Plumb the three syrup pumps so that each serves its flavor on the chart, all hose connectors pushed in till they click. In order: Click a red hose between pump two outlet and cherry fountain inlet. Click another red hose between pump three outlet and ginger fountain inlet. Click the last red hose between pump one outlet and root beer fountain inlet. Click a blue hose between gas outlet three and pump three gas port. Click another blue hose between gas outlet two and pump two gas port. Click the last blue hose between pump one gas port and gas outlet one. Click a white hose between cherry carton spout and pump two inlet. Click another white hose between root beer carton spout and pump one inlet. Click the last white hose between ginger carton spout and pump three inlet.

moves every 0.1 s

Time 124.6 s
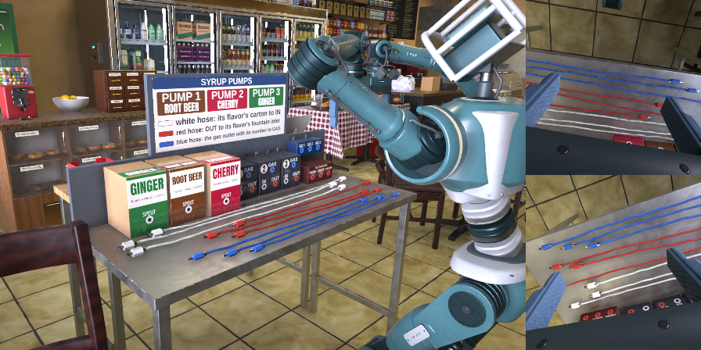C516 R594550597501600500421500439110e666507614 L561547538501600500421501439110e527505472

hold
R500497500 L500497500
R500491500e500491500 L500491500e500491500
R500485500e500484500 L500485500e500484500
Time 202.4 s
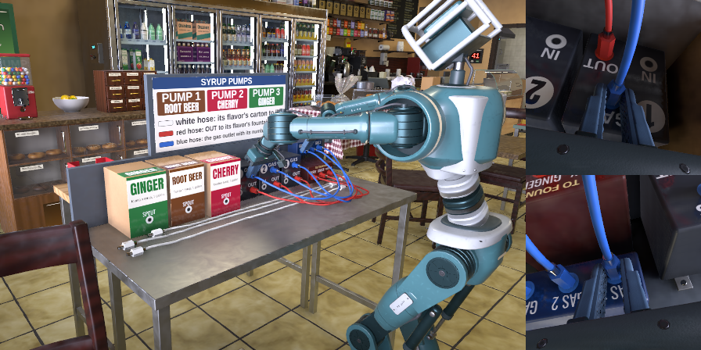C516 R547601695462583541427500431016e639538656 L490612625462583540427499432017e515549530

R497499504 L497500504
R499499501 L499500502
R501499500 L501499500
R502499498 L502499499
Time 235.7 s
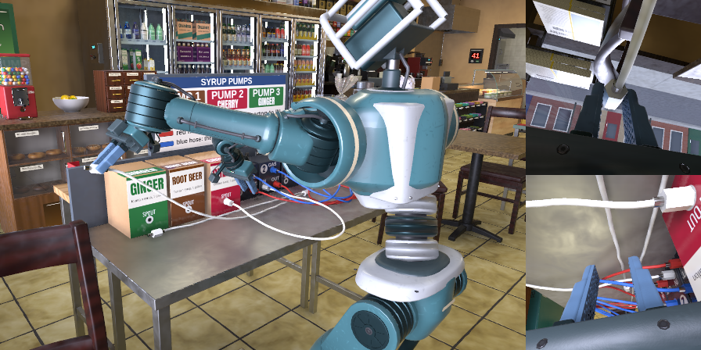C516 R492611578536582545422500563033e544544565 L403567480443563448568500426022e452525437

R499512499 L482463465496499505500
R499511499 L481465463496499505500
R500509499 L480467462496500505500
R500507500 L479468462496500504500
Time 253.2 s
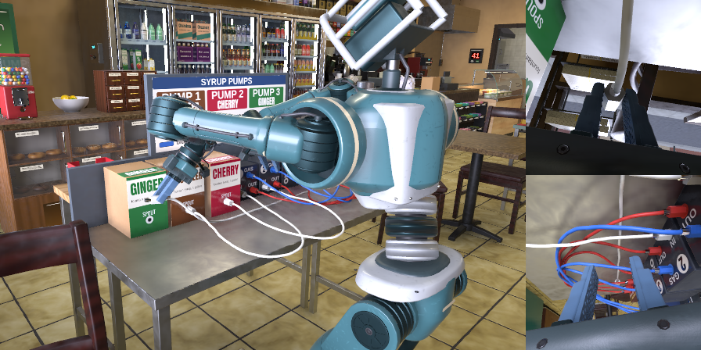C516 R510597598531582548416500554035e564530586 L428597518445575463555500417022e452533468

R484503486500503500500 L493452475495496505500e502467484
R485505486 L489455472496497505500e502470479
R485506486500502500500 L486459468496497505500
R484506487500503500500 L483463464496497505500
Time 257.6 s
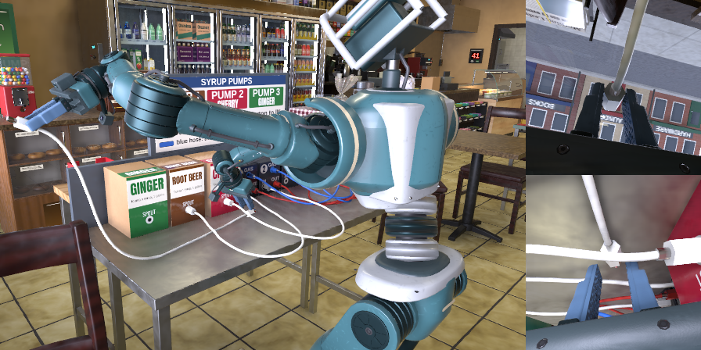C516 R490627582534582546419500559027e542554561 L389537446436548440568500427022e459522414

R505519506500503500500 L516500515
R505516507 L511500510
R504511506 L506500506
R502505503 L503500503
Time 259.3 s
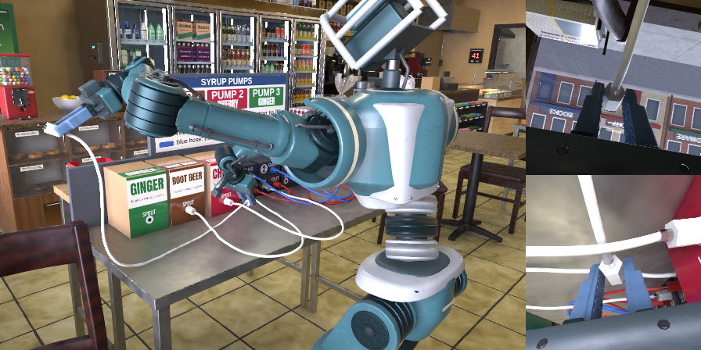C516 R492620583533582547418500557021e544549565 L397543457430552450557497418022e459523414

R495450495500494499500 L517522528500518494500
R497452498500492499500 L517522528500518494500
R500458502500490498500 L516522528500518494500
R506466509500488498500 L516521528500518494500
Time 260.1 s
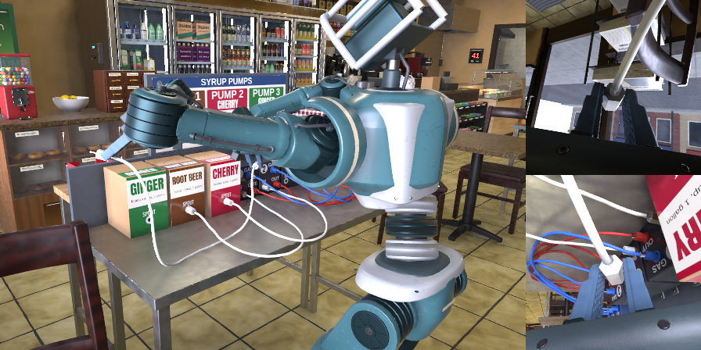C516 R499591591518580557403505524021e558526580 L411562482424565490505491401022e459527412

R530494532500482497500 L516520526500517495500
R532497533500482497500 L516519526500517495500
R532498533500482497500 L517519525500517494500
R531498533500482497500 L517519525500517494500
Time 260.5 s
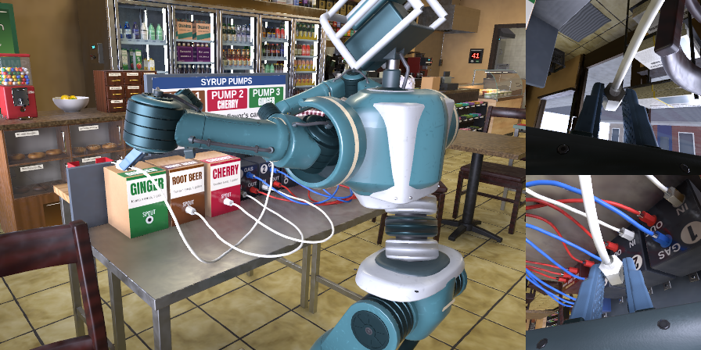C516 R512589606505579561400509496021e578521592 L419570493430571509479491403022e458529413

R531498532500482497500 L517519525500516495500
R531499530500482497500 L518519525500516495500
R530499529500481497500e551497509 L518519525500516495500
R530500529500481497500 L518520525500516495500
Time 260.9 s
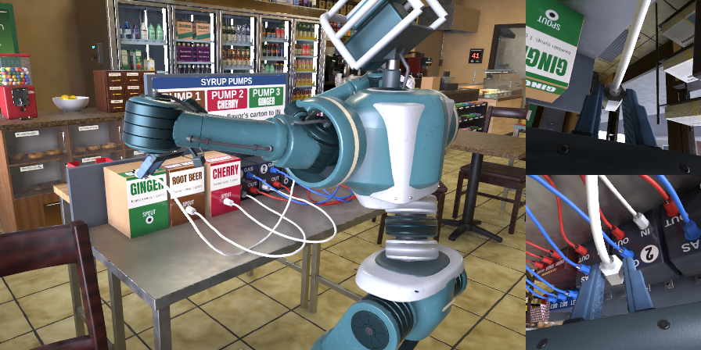C516 R526589619491580560406513469021e600519598 L426579504439576525455494411022e457530416

R529502529501482497500 L517522526500516495500e496496512
R525512531501483497500e544517504 L514529528500515495500e493501516
R520522534500484497500e536525504 L509536530500514495500e491508521
R514533535500486497500 L503544530500512496500
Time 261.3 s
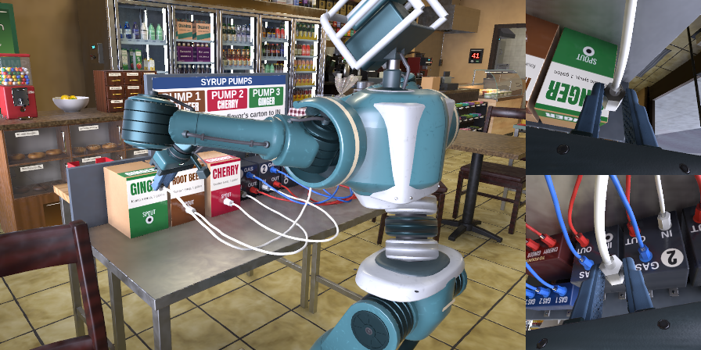C516 R537594632479580556418517446021e619526600 L432591516452580537436497423022e454530423

R506540533500489498500e510525503 L497546529500509497500
R500544529501492499500e498527504 L493547526500506498500
R497547527501494499500 L490547523500504498500
R494546525500496500500 L488545521501502499500
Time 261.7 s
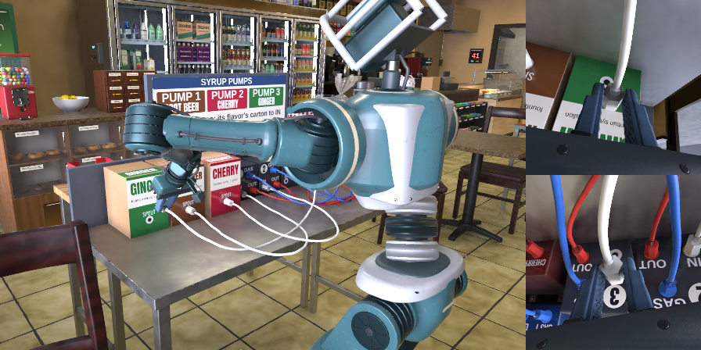C516 R538613646474580553426519435021e619537602 L430611527459582541428499430022e450536437

R493544522500497500500 L487542519501501499500
R493534516 L490532514500501500500
R494522509 L493519509
R497510504500500500500 L496509504
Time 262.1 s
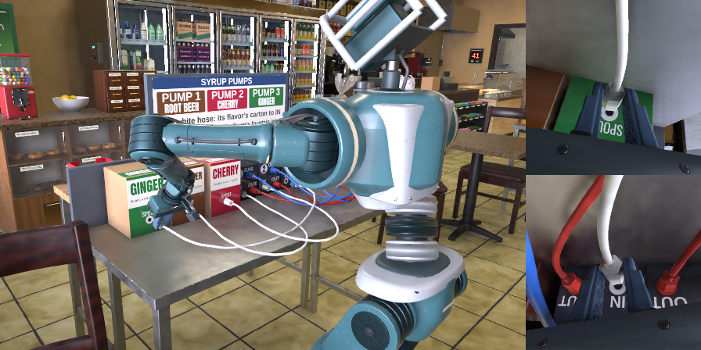C516 R535628653472580553428519433021e612544603 L426626534460582542427500432022e449542446

R499503501
hold
hold
hold
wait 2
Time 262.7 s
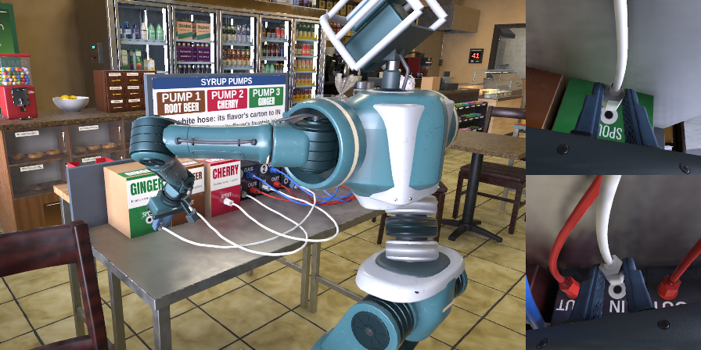C516 R535628653472580553428519433021e611545603 L425626534460582542427500431022e449543447

R498498504 L497498501499501499500e500495503
R497497507500499500500e497497500 L494497502499502499500e500493504
R496498508e495500500 L494497503
R496499508 L494498503499501499500
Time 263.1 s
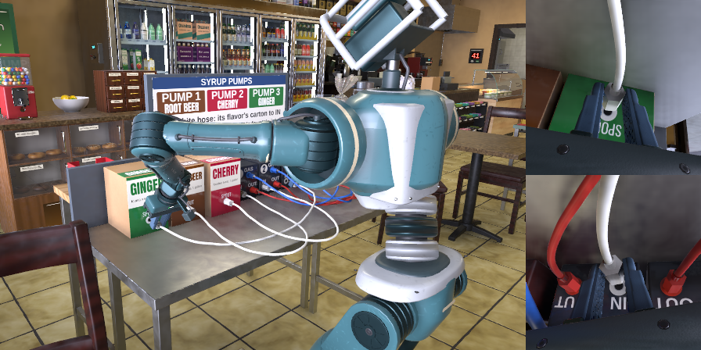C516 R534628656472580552429519432021e609544603 L423626535462582542426500433022e449541448

R495497507 L494497505
R496499505 L495500505500500500500
R494500506 L495501506
R494500507 L495500506
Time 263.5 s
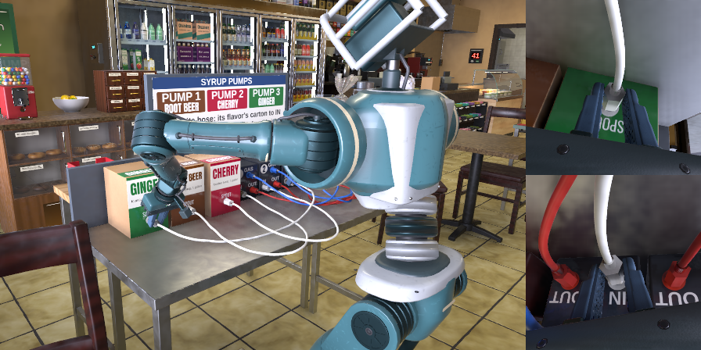C516 R532627658472580552429519432021e606545603 L421625537462583542426500433022e449541450

R496500504 L496499504
hold
L497499503
R498500502
R497500503 L497500503
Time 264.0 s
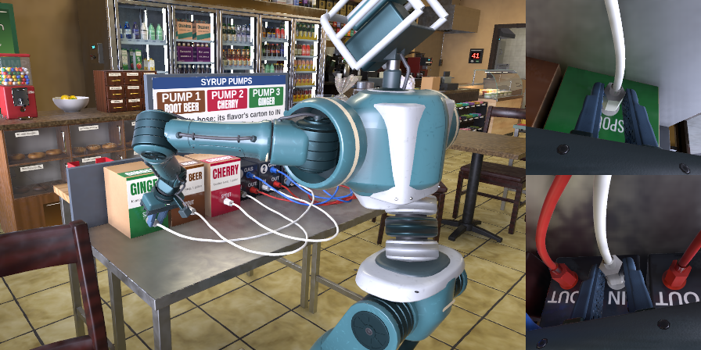C516 R531627659472581552429519433021e605545602 L420625537463583541426500433022e449541451

R495500506 L494499506
R492500509 L492499508500500500500
R492500508 L492499508
R492500509 L491499509
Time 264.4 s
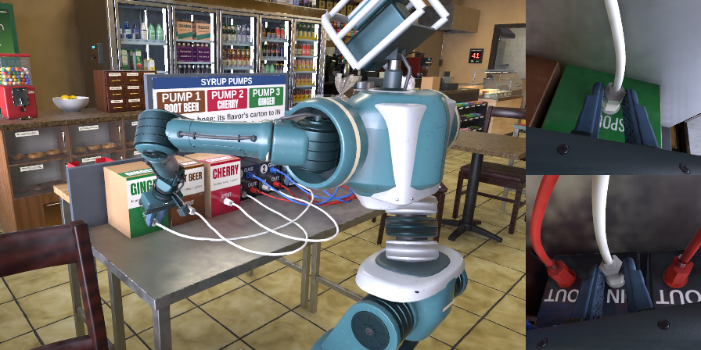C516 R530627660473581552429519433021e603546602 L419625538463584540426500433022e449541453

R492500509 L492499509
hold
R497500503 L497499504
R499500501 L499499501
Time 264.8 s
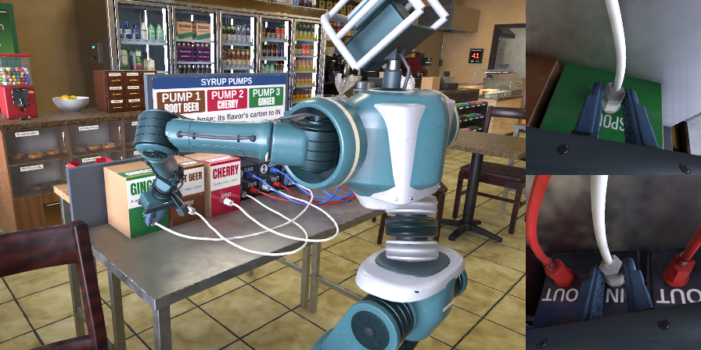C516 R529627661473581552429519433021e602546602 L419625539463584540426500433022e449541454

R501500499 L501499500
R502500498 L502499498
R502500498
hold
hold
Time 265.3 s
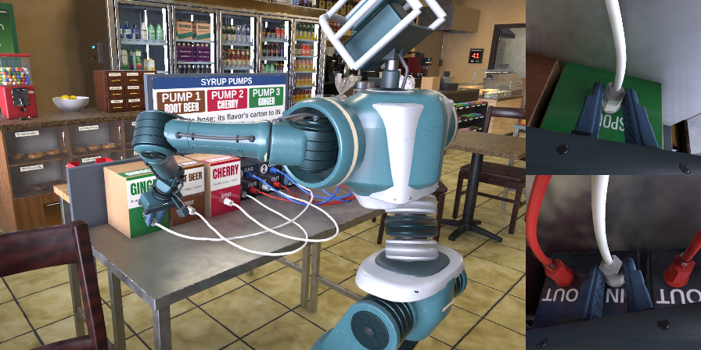C516 R529627661472580553429519432021e604546602 L419625539463583541426500433022e449541453

R502500498500500500519 L502499498500500500519
hold
hold
hold
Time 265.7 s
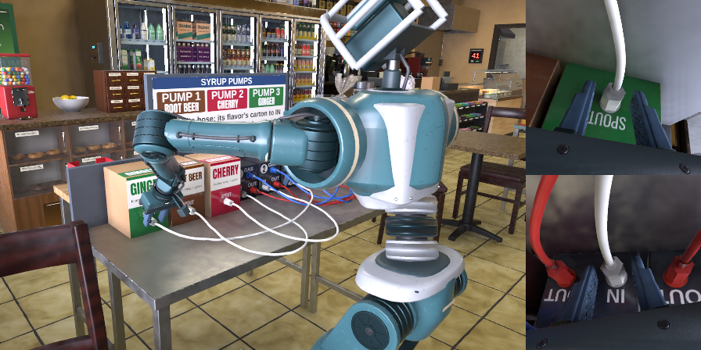C516 R530627660472580553429519433040e604546602 L419625538462583541426500433041e449541452

hold
hold
R502496498 L502497498
R505489495499500500500 L504490495
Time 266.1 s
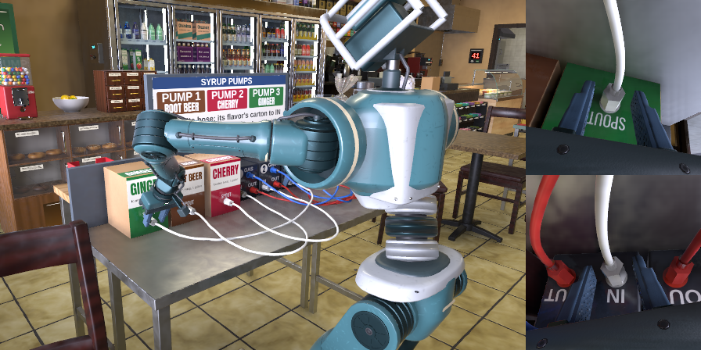C516 R530627660472580553429519433040e605545602 L419625538463583541426500433041e449540452

R511477491498500500500 L508479489499500499500
R517465487497500500500 L512467482e501490471
R522457484495500501500e537475497 L514459476498500498500
R524454483493501501500 L515455474497500497500
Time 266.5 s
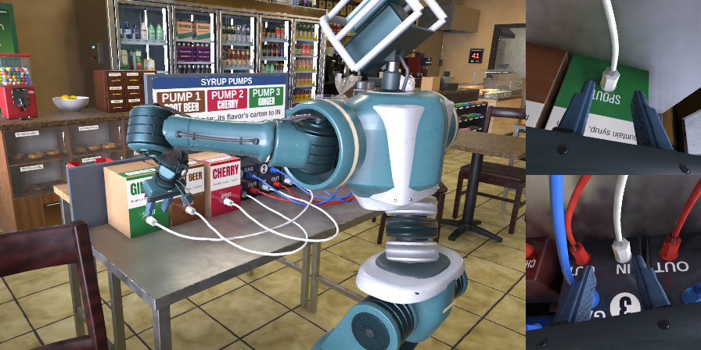C516 R537613655471582549429516432040e617537602 L424612531464584540426500433041e449535441

R524452484492501500500 L514454474496500497500
R525453484491500500500 L513455473495500497500
R524453484491500500500 L512455473495499497500
R524454485491501500500 L512456473496499496500
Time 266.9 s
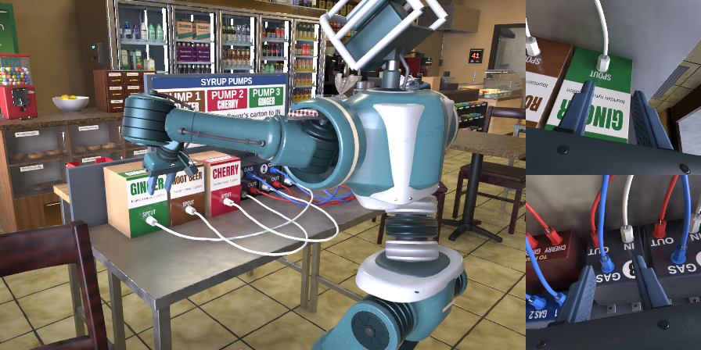C516 R546595649471587540428508431040e632531598 L429594521467588536426500432041e453529427

R520461488492501500500 L510463478496500497500
R515472492494500500500 L507475484497500498500
R508485496496500500500 L504486491498499498500
R503494498 L501494497
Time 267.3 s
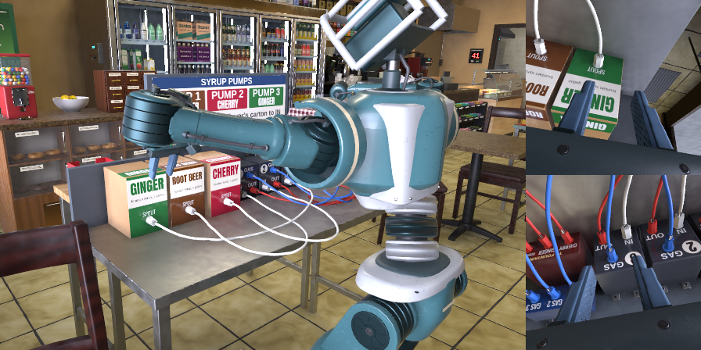C516 R554580644471590531427500431040e639529596 L433580512471590531427500431041e455528421

hold
hold
hold
hold
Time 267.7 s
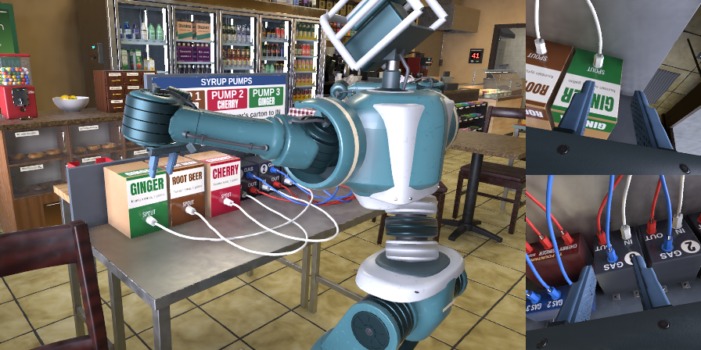C516 R554580644471591531427500431040e639529596 L433580513471591531427500431041e455528421

hold
hold
hold
hold
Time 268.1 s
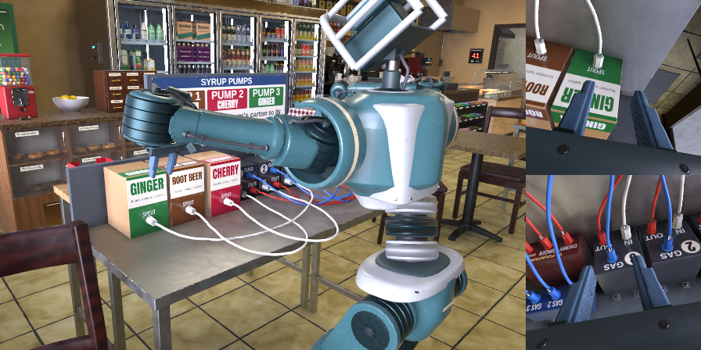C516 R554580644471591531427500431040e639529596 L433580513471591531427500431041e455528421

hold
hold
hold
hold
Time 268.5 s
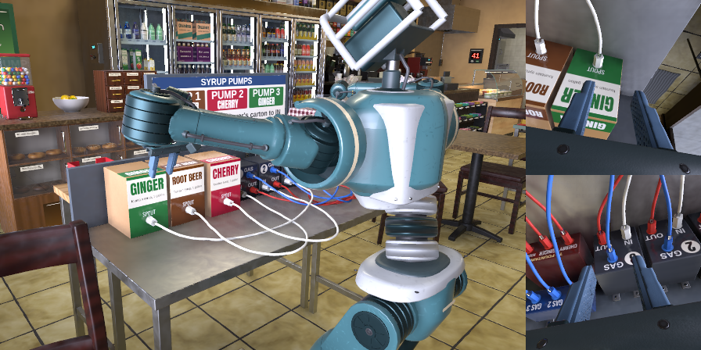C516 R554580644471591531427500431040e639529596 L433580513471591531427500431041e455528421

done
